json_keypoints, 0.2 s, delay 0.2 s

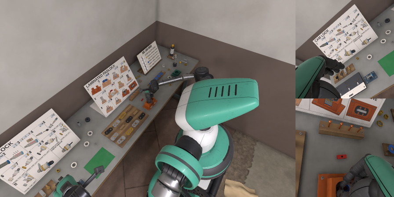R 499 -246 42, -24 23 -94, 81 -49 -32, 0, tips 14 36 124, 16 57 125, 6 44 72, -10 40 64, -21 39 58. L 328 498 381, 0 0 -100, -100 0 0, 96, tips 15 12 123, 21 -106 124, 4 -106 125, -13 -107 122, -28 -104 102. Base. Camera 11 466 1127, 36 -52 -77, -82 -57 0
{"right": {"points": [527.6, -273.5, 155.5, 491.2, -241.3, 45.3, 507.5, -251.0, 38.9], "thumb": [14.3, 36.1, 124.3], "index": [16.0, 56.7, 125.3], "middle": [6.4, 43.7, 72.1], "ring": [-9.5, 40.2, 64.4], "little": [-20.9, 38.8, 58.4]}, "left": {"points": [328.0, 497.6, 501.3, 269.9, 497.8, 381.3, 385.9, 497.7, 381.2], "thumb": [15.0, 12.0, 123.1], "index": [21.1, -105.7, 124.2], "middle": [4.0, -106.2, 125.3], "ring": [-12.5, -106.9, 121.5], "little": [-28.2, -104.4, 102.2]}, "base": [0.0, 0.0, 0.000]}

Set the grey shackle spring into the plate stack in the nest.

{"right": {"points": [527.6, -273.4, 150.4, 491.3, -241.2, 40.2, 507.5, -250.9, 33.8], "thumb": [14.9, 36.8, 123.4], "index": [16.2, 55.8, 125.6], "middle": [6.4, 43.6, 71.9], "ring": [-9.6, 40.3, 64.3], "little": [-21.5, 38.8, 59.0]}, "left": {"points": [327.8, 497.9, 501.2, 269.7, 498.1, 381.2, 385.7, 498.0, 381.1]}, "base": [0.0, 0.1, 0.000]}
